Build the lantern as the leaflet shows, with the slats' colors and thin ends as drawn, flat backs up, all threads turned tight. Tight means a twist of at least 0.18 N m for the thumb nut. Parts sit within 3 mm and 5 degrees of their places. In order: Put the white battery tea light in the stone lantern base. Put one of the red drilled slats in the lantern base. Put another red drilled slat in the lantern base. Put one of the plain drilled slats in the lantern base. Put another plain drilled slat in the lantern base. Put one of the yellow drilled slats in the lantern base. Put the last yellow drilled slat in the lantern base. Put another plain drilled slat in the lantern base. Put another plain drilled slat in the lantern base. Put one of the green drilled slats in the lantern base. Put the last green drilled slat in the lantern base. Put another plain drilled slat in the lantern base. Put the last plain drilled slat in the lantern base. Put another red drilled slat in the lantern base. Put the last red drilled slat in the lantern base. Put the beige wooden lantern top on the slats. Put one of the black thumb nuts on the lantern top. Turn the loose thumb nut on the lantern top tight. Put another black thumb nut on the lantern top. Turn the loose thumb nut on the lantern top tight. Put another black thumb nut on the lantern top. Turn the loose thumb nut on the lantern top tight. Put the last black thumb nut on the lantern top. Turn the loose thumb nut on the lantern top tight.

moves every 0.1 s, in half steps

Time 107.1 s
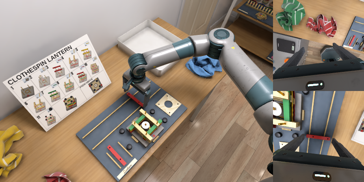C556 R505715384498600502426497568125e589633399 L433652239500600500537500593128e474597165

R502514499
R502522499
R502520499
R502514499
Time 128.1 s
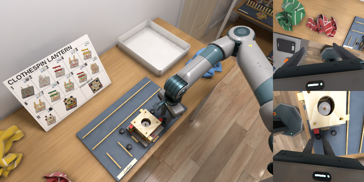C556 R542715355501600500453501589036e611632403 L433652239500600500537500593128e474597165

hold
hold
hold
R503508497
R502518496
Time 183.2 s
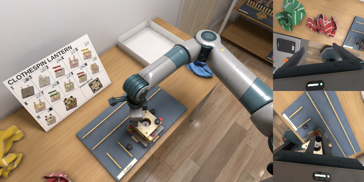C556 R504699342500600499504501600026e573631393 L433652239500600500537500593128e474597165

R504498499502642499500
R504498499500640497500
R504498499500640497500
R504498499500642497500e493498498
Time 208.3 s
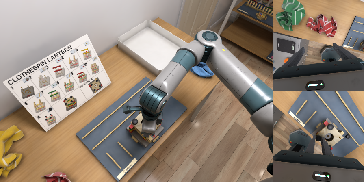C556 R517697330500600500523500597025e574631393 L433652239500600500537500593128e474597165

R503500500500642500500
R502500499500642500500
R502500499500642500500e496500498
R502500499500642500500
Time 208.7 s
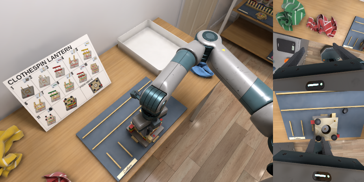C556 R517697330500600500588500548025e574631393 L433652239500600500537500593128e474597165

R502500499500642500500
R502500499500642500500
R502500499500610500500
R502500499500564500500
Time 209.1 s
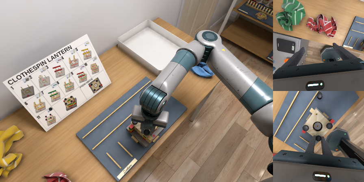C556 R517697330500600500596500471025e574631393 L433652239500600500537500593128e474597165

hold
hold
hold
R502500499500452500510e497492500
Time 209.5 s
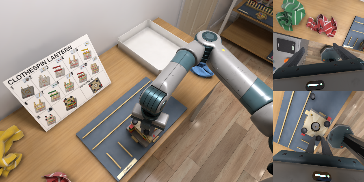C556 R517697330500600500592500461025e574631393 L433652239500600500537500593128e474597165

R502500499499404498509
R502498499500366500500
R502496499500356500500
R504496499500354500500
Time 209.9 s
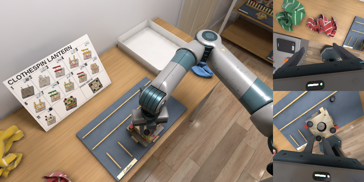C556 R517697330500600500597500523034e573631393 L433652239500600500537500593128e474597165

R503498500500354500500e497498500
R502498499500354500500
R502498499498352501500
R502498499498352501500
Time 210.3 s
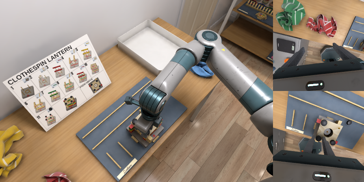C556 R517697330500600500556500583034e573631393 L433652239500600500537500593128e474597165

R503498500500352500500e501504502
R502498499500354500500
R502498499500354500500
R503500497500354500500e496498498
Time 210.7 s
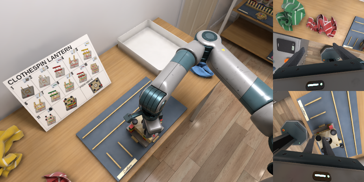C556 R517697330500600500463500593034e573631393 L433652239500600500537500593128e474597165

R502500499500354500500
R502498499500354500500
R502498499500352500500
R502498499500352500500e497498500
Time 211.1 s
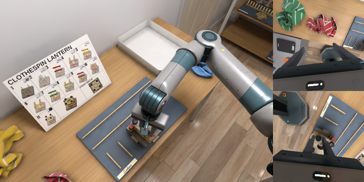C556 R517697330500600500410500543034e573631393 L433652239500600500537500593128e474597165

R502498499500352500500
R502498499500354500500
R503498500499354498500
R503498500499354498500e497500500
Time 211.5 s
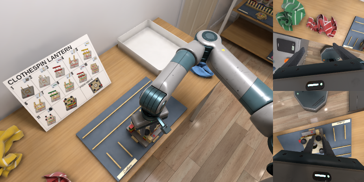C556 R517697330500600500414500450034e574631393 L433652239500600500537500593128e474597165

R503498500500354500500
R502498499500354500500
R502498499500354500500
R502498499500352500500e495498497
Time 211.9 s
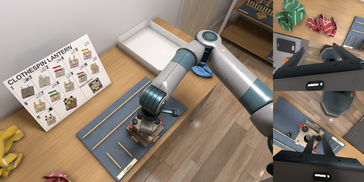C556 R517697330500600500481500402034e574631393 L433652239500600500537500593128e474597165

R502500499500360500500
R502504499500392500500
R503510497500440500466
R502510499500514500500
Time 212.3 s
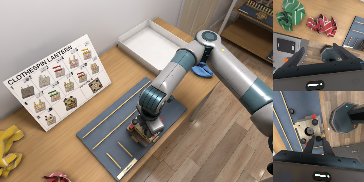C556 R517697330501600500547500411034e573631393 L433652239500600500537500593128e474597165

R502506499500580500500
R502504499500622500500
R502504499500640500500e500504500
R502504499500644500500
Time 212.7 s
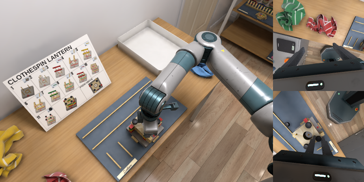C556 R517698330500600500494500400026e573632393 L433652239500600500537500593128e474597165

R502504499500644500500
R502504499500644500500e497502500
R503504500500644500500
R503504500502644499500
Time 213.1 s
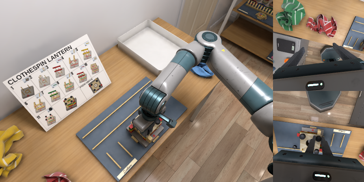C556 R517698330500600500422500437026e574632393 L433652239500600500537500593128e474598165

R503504500502644499500
R503504500502644499500
R502504499500644500500e499502498
R502504499500644500500
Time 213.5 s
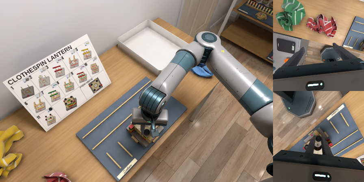C556 R517698330500600500401500514026e573632393 L433652239500600500537500593128e474597166

R503504500500644500500
R503504500500644500500
R503504500500644500500e500504500
R503504500500644500500
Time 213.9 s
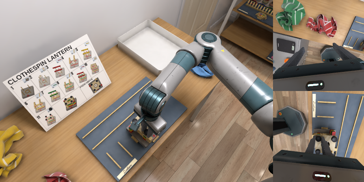C556 R517698330500600500444500583026e574633393 L433652239500600500537500593128e474596165

R503504500500644500500
R503504500500644500500
R503504500500644500500e495500497
R503504500500644500500
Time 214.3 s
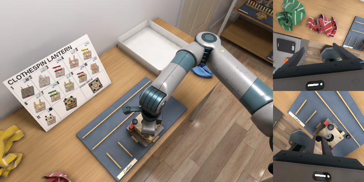C556 R517698330500600500524500597026e574633393 L433652239500600500537500593128e474597165

R502504499500644500500
R502504499500644500500
R502504499500642500500
R502502499500642500500
